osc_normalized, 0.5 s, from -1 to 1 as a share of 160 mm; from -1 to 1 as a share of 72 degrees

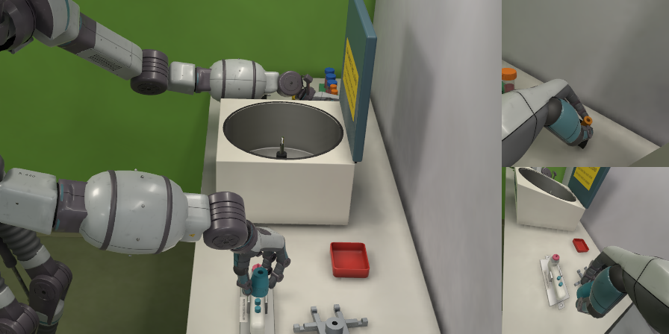R 806 -251 195, 0 1 -100, 50 86 0, 30, tips 22 29 153, 30 78 154, 6 80 155. L 843 696 56, 62 -50 -61, -62 -79 2, 6, tips 21 -40 153, 24 -76 155, 9 -56 79. Base. Camera 1110 -1410 1215, -23 82 -53, 96 29 3

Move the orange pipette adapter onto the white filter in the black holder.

[0.000, 0.000, 0.000, 0.000, 0.000, 0.000, 0.75, 0.000, 0.000, 0.000, 0.000, 0.000, 0.000, 0.000, 0.000, 0.000, -0.001, 0.002, -0.028, 0.000, 0.000, 0.000, 1.00, 0.000, 0.000, 0.000, 0.000, -0.008, 0.002, 0.000, 0.000, 0.000, 0.000, 0.000, 0.000]
